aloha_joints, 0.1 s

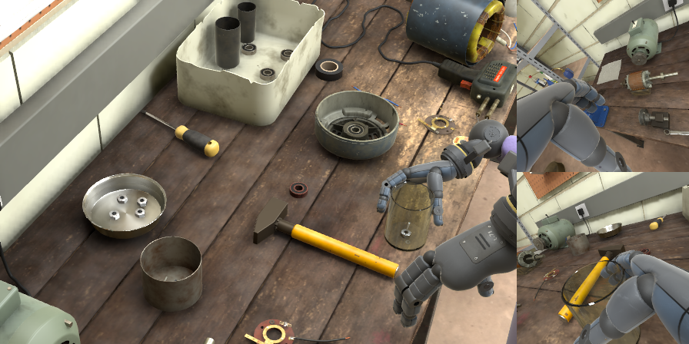R joints -38 6 72 122 102 -71 8, 191 -489 64, 55 66 -50, 77 -64 0, 83, tips 17 -11 104, 26 91 107, 7 91 107. L joints 129 -1 -79 88 -94 101 -91, 406 -82 375, 0 0 -100, -100 0 0, 83, tips 17 11 104, 26 -92 107, 7 -92 107. Torso joints 361. Camera 828 417 1110, -27 -69 -67, -94 33 3
[2.250, -0.023, -1.384, 1.543, -1.633, 1.757, -1.587, 1.00, 0.017, 0.011, 0.104, 0.026, -0.092, 0.107, 0.007, -0.092, 0.107, -0.658, 0.101, 1.265, 2.124, 1.776, -1.240, 0.142, 1.00, 0.017, -0.011, 0.104, 0.026, 0.091, 0.107, 0.007, 0.091, 0.107, 0.361]

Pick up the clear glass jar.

[2.250, -0.023, -1.385, 1.543, -1.633, 1.757, -1.587, 1.00, 0.017, 0.011, 0.104, 0.026, -0.092, 0.107, 0.007, -0.092, 0.107, -0.659, 0.102, 1.265, 2.124, 1.776, -1.240, 0.143, 0.68, 0.017, 0.000, 0.105, 0.026, 0.080, 0.107, 0.007, 0.080, 0.107, 0.361]
